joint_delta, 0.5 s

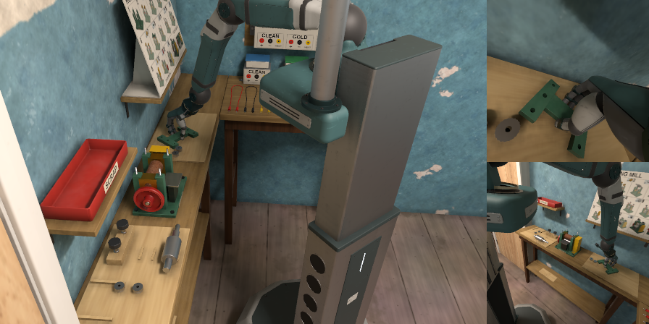R joints -15 86 75 -18 2, 641 177 23, -1 2 -100, 97 24 0, 29, tips 15 23 124, 23 68 126, 6 68 125. Torso joints 936. Base. Camera -622 808 890, 65 -49 -58, -59 -81 2

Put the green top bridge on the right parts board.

R500502497501500522t500488500i500512500m500513500 B500500500
